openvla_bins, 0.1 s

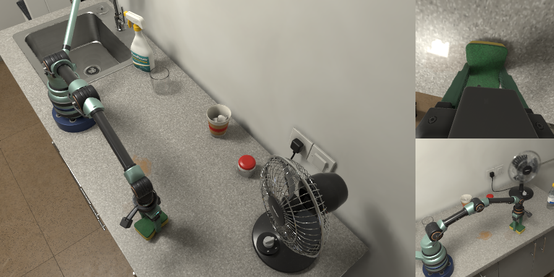R -180 268 1128, -2 59 80, 76 53 -37, 52. Camera 1081, 1 -61 -79

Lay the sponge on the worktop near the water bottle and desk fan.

132 127 119 125 126 123 161
